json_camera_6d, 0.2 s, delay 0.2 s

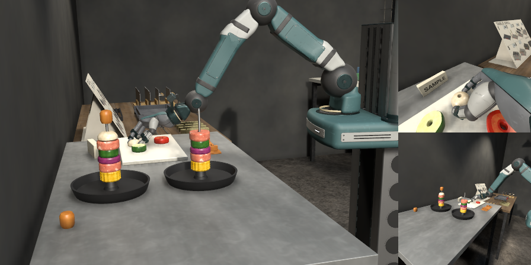R -205 30 1421, -52 75 -41, -72 -13 68, 23, tips 16 20 124, 16 72 125, 6 44 68. Base. Camera 1200, -3 -98 -21
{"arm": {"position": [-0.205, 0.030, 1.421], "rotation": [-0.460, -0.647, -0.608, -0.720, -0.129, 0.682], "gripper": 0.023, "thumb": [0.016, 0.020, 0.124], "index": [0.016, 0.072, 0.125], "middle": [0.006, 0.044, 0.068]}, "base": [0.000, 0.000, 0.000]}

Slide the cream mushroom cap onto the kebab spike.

{"arm": {"position": [-0.199, -0.006, 1.403], "rotation": [-0.455, -0.644, -0.615, -0.732, -0.123, 0.670], "gripper": 0.008, "thumb": [0.016, 0.025, 0.123], "index": [0.016, 0.067, 0.124], "middle": [0.006, 0.044, 0.063]}, "base": [0.000, 0.000, 0.000]}
